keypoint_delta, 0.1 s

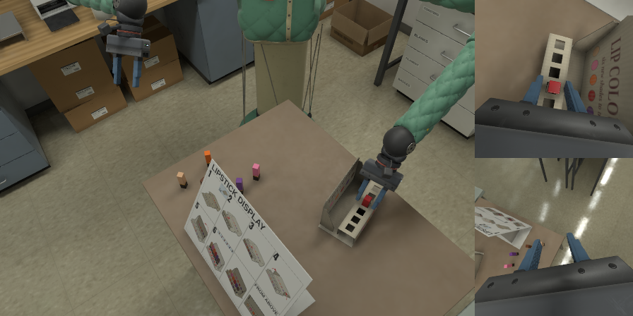R -370 677 787, -20 77 -61, -95 0 31, 50. L 323 1014 558, -37 81 -46, -78 0 63, 42. Base. Camera 1931, -6 80 59, 100 8 0

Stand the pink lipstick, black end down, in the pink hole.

R500500500499501499499501499 L508480510499499499499499499 B500500500
